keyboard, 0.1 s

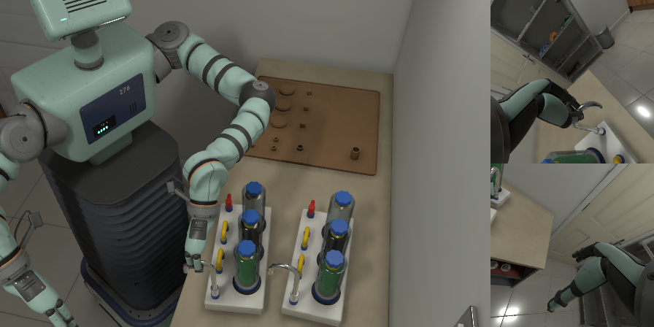R -326 780 355, 0 100 0, 74 0 -67, 81, tips 13 -10 103, 18 89 104, 3 90 105. L -106 894 528, 0 100 -1, 12 1 99, 7, tips 14 -29 104, 17 -48 105, 3 -48 105. Base. Camera 1906, 0 74 67, 100 0 0

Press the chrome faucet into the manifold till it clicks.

L> index 0 -1 -1 middle 0 -1 1
